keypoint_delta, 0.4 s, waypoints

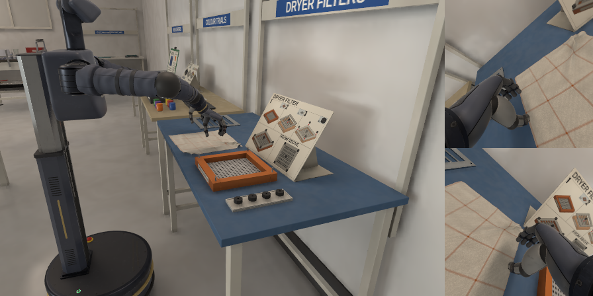R -41 446 1370, 0 100 0, 93 -1 37, 50, tips 15 14 125, 21 79 126, 4 79 126, -12 80 122, -27 82 109. L -135 446 1600, 0 100 0, -93 0 -37, 51, tips 15 -14 124, 20 -80 125, 4 -79 125, -12 -80 122, -27 -82 109. Base. Camera 1388, 0 36 93, 100 0 0

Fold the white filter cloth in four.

R505568500503499499493500500t500499500m500500500r500500500l500500501 L498568501500500498499500501t500501499i500500500m500500500r500500500l500500500 B500500500
